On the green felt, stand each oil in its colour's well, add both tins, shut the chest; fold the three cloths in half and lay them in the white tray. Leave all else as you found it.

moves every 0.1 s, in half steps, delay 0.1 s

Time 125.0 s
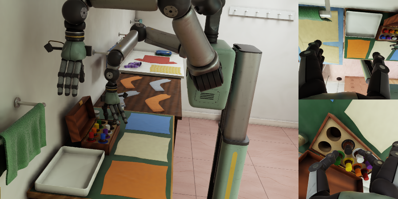C519 R464658618501600498566498425052t500465645i523603629m500534647r477602629e493554680 L445580497501600500509500600126t500576645i523426647m500426647r477426647e521507491

R498484539502480501500
R496494555503472502500
R494498564503468502500
R491498567503466502500
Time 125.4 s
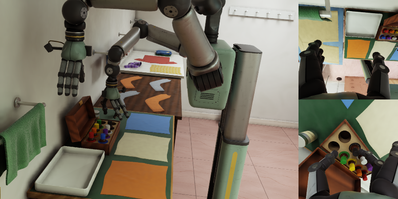C519 R463656628500600499579500439053t500464645i523603629m500534647r477602629e497551686 L445580497501600500509500600126t500576645i523426647m500426647r477426647e521507491

R490498568502464501500e520486530
R491498567500464500500
R490498565500464500500
R489500567502464501500
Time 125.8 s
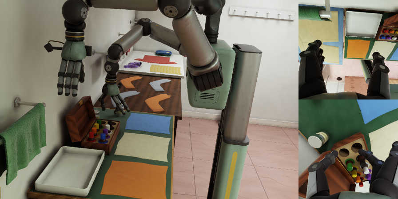C519 R461656641500600500592500460053t500464645i523603629m500535647r477602629e501549692 L445580497501600500509500600126t500576645i523426647m500426647r477426647e521507491

R481500561502464501500
R465502552500466500500
R448502538500470500500e491516493
R436504521502474501500e477522474
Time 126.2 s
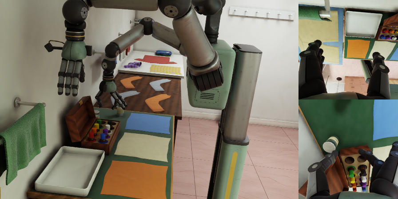C519 R454656653500600500599500486053t500464645i523603629m500535647r477602629e504548697 L445580497501600500509500600126t500576645i523426647m500426647r477426647e521507491

R437508510502480501500
R449508504502484501500
R468510503500490500500
R489510501
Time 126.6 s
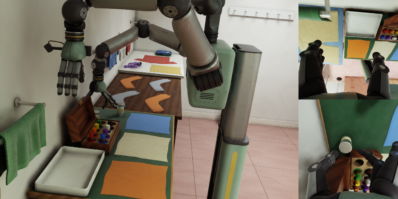C519 R441658655501600500600499500053t500464645i523603629m500535647r477602629e499552691 L445580497501600500509500600126t500576645i523426647m500426647r477426647e521507491

R500510503
hold
hold
hold
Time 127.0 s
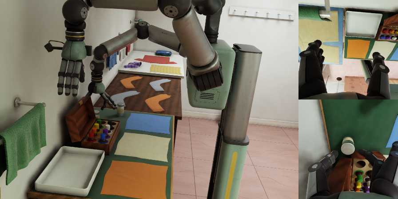C519 R440660656500600500600500501053t500464645i523603629m500535647r477602629e498553690 L445580497501600500509500600126t500576645i523426647m500426647r477426647e521507491

hold
hold
R503498500
hold
hold
R503498500
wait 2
R502502501
R502508501
